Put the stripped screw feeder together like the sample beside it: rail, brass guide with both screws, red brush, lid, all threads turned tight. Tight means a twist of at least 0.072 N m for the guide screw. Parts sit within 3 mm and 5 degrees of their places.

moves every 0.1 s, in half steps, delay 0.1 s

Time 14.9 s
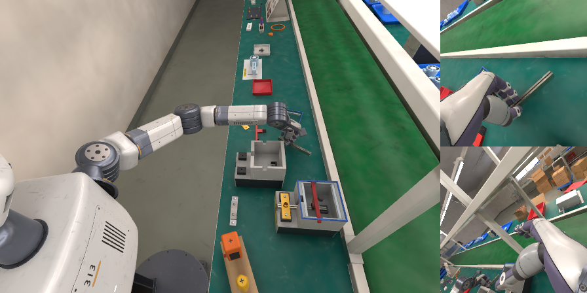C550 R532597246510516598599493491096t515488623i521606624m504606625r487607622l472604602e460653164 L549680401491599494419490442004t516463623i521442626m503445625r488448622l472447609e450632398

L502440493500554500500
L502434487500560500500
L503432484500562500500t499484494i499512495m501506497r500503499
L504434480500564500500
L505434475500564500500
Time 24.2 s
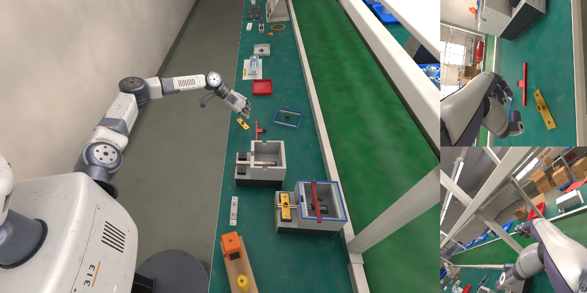C550 R532597246510516598599493491096t515488623i521606624m504606625r487607622l472604602e460653164 L503679445541585533437500578017t517476607i517431607m506457575r490460566l478461559e400613417

L498536507506488494500
L499518503
hold
hold
hold
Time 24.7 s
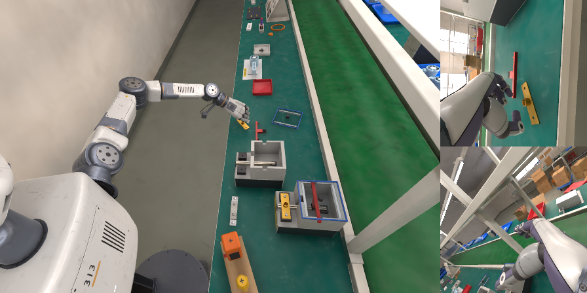C550 R532597246510516598599493491096t515488623i521606624m504606625r487607622l472604602e460653164 L503685446542582539432500573017t517476606i517431607m506457575r490460566l478461559e400614417

hold
hold
L501500497
hold
L502500499
L502498499
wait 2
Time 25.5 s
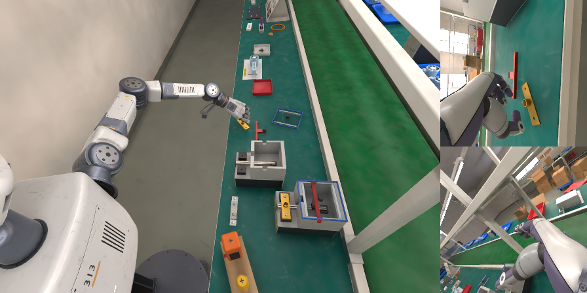C550 R532597246510516598599493491096t515488623i521606624m504606625r487607622l472604602e460653164 L503685446542582539432500573017t517476606i517431607m506457575r490460566l478461559e400614417

L498520501t500499500i500501500
L496538501500498500500t500497499i500503499m500500498r500500498l500500499
L496544499t501495500i501505500m500500499r500500499l501500500
L500530500r500500501
L500516500i500504501m500500501r500500501l500500501
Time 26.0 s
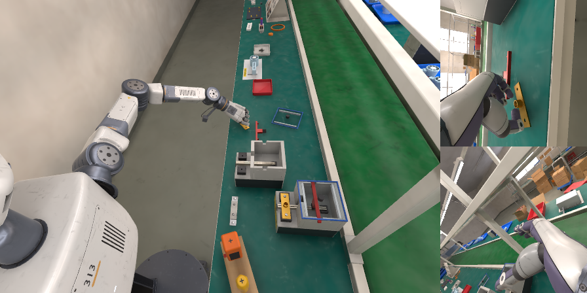C550 R532597246510516598599493491096t515488623i521606624m504606625r487607622l472604602e460653164 L503692446541582540431500572010t518471606i518435607m506457573r490460566l479461559e401616416

L500506500t500498500i500505500
Lt500498500i500505500
Lt500497500i501505500
Lt500497500i501505500
Lt500499500i500501500
Lt500499498i500502498m500500499r500500499l501500499
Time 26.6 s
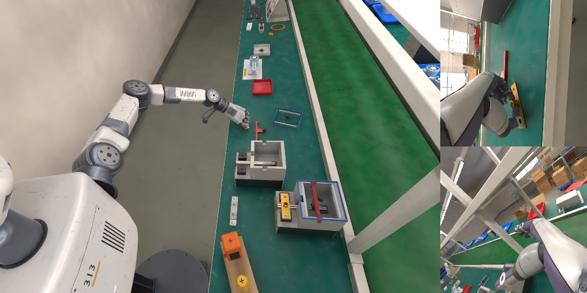C550 R532597246510516598599493491096t515488623i521606624m504606625r487607622l472604602e460653164 L503692446541582540431500572004t518468607i519441609m506457574r490460566l478461560e401617416

Lm500500497r500500497l501500497
Lt500497499i500504499
Lm500500497r500500497l500500497
Lm500500497r500500497
Lt500498499m500500497l500499498
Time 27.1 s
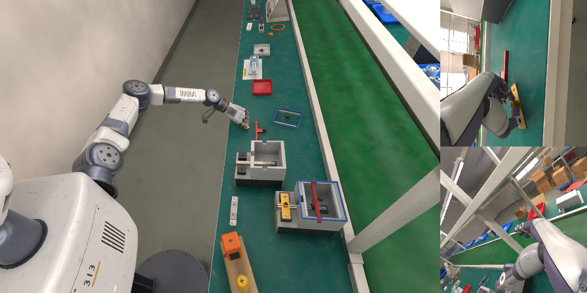C550 R532597246510516598599493491096t515488623i521606624m504606625r487607622l472604602e460653164 L503692446541582540431500572004t518468607i518441609m506457570r490460562l479461556e401617416

Lr500499498
Li501503498
hold
L500502500
hold
hold
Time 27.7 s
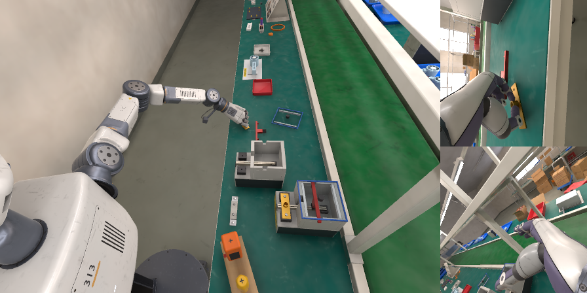C550 R532597246510516598599493491096t515488623i521606624m504606625r487607622l472604602e460653164 L503692446541582540431500572003t518467607i519441608m506457568r490459560l479460555e401617416

L500492500
L500480500
L499458492499504498500
L497442478499508498500
L496434449500516500500
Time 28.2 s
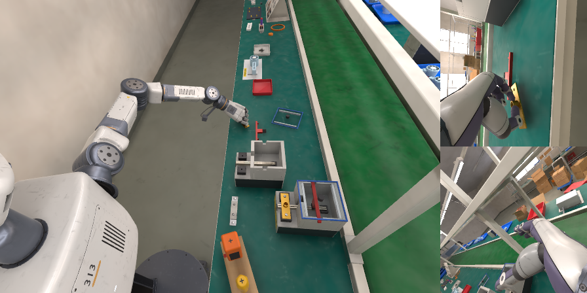C550 R533597246510516598599493491096t515488623i521606624m504606625r487607622l472604602e460653164 L503687445542582539432500573003t518467607i519441608m506457568r490459560l479460555e400615417

L492434418500522500500
L490444394500526500500
L489450384499526498500
L490458379500526500500i500504498m500499500e476474497
L491464377500526500500m500499499
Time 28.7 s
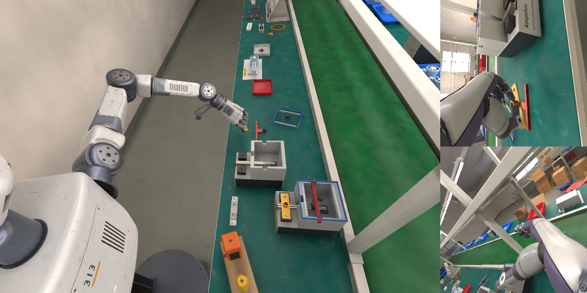C550 R532597246510516598599493491096t515488623i521606624m504606625r487607622l472604602e460653164 L501673423549581531447500585003t518467607i519441608m506457568r490459560l479460555e393604416

L492468372499528498500r500499499l500500499
L490472373499528498500m500500499
L491476375499528498500
L491482375500528500500
L491488383500526500500
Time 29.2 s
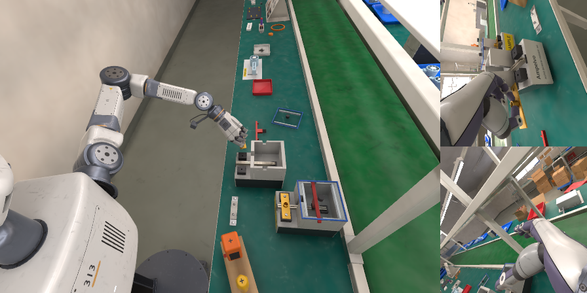C550 R532597246510516598599493491096t515488623i521606624m504606625r487607622l472604602e460653164 L499666389556581518469500595004t518467607i518441608m506456567r490458559l478460554e391601416

L492496393500522500500
L494504418498518501500
L495512441497514499500
L498512469
hold
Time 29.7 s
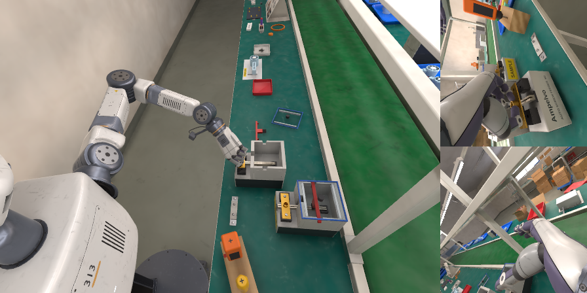C550 R532597246510516598599493491096t515488623i521606624m504606625r487607622l472604602e460653164 L498667371558580510482500598004t518467607i518441608m506456567r490458559l478460554e394605416

hold
hold
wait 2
L500504500498504494500
L500508500496504489500
L500510500496504487500
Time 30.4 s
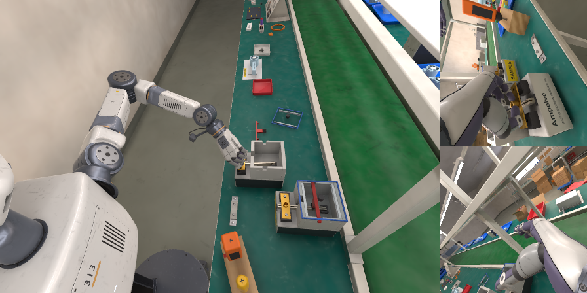C550 R532597246510516598599493491096t515488623i521606624m504606625r487607622l472604602e460653164 L498667370560579508484502599004t518467607i518441608m506456567r490458559l478460554e394605416

L500508500496504489500
L500506500
L500506500
L501504502502500499500
L501502502504500499500
